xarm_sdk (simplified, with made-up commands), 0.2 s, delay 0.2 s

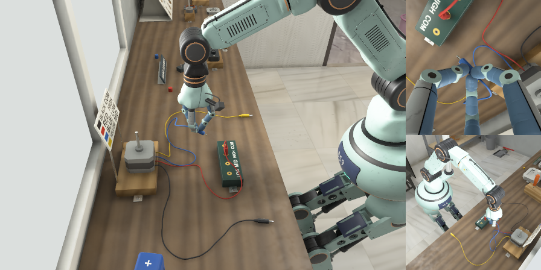R 548 4 123, 0 2 -100, 98 18 0, 4, tips 0 -16 147, 7 1 142, -7 1 142. Base. Camera 595 759 723, -7 -77 -64, -100 9 0
arm.set_servo_cartesian([548.1, 3.9, 123.0, 179.8, -0.9, 100.2])
arm.set_gripper_position(24)
arm.move_thumb(0.0, -15.9, 146.8)
arm.move_index(7.1, 0.7, 142.1)
arm.move_middle(-7.0, 0.6, 142.2)
base.move(0.0, 0.0, 0.0)

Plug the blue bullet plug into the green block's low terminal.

arm.set_servo_cartesian([508.6, 84.8, 125.4, 157.1, -1.8, 102.7])
arm.set_gripper_position(11)
arm.move_thumb(0.0, -15.0, 146.5)
arm.move_index(-5.5, -1.4, 134.5)
arm.move_middle(5.7, -1.4, 134.5)
base.move(0.0, 0.1, 0.0)
